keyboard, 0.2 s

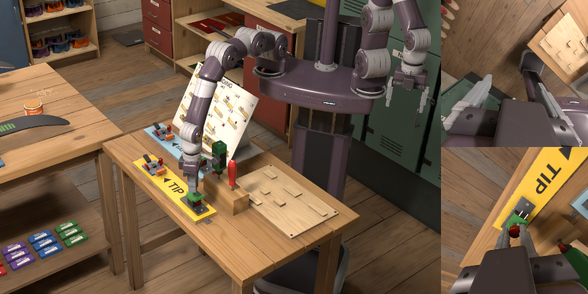R -93 1244 1647, 1 100 0, 15 0 99, 24. L 598 918 1651, 0 100 0, -92 0 39, 94. Base. Camera 1346, 0 55 84, 100 0 0

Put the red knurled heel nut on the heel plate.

R> a11 f3 w8 e4 x23
